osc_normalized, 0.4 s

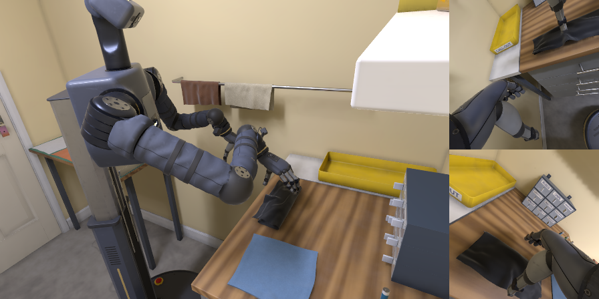R 528 -41 216, 6 -4 -100, 83 -56 7, 96, tips 15 -13 123, 21 106 124, 4 106 125, -12 107 122, -28 104 102. L 392 203 198, -14 2 -99, -98 14 14, 85, tips 15 3 125, 21 -97 125, 4 -96 125, -13 -97 122, -27 -95 107. Base. Camera 319 -834 768, 2 90 -44, 99 -6 -8

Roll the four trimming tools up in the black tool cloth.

[0.001, -0.009, -0.006, 0.000, 0.000, 0.000, -1.00, 0.000, 0.000, 0.000, 0.000, 0.000, 0.000, 0.000, 0.000, 0.000, 0.000, 0.000, 0.000, 0.000, 0.000, 0.000, -0.001, -0.005, -0.001, 0.000, 0.000, 0.000, -0.75, 0.000, 0.000, 0.000, 0.000, 0.000, 0.000, 0.000, 0.000, 0.000, 0.000, 0.000, 0.000, 0.000, 0.000, 0.000, 0.000, 0.000, -0.004]
